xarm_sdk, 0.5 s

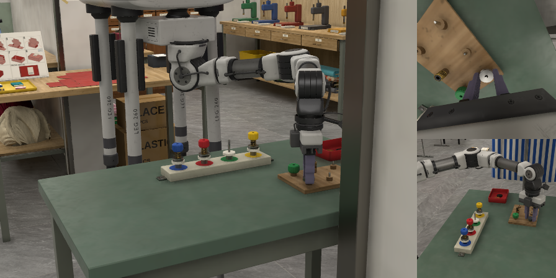R 852 1 33, 1 0 -100, 85 -52 0, 29. Base. Camera 1895 -846 500, -84 46 -27, 49 87 -3
arm.set_servo_cartesian([852.5, 0.9, 32.8, 179.9, -0.3, 58.5])
arm.set_gripper_position(221)
base.move(0.0, 0.0, 0.0)

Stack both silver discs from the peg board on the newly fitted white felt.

arm.set_servo_cartesian([824.3, -7.3, 89.9, 179.7, -0.4, 58.5])
arm.set_gripper_position(152)
base.move(-0.1, -0.1, 0.0)
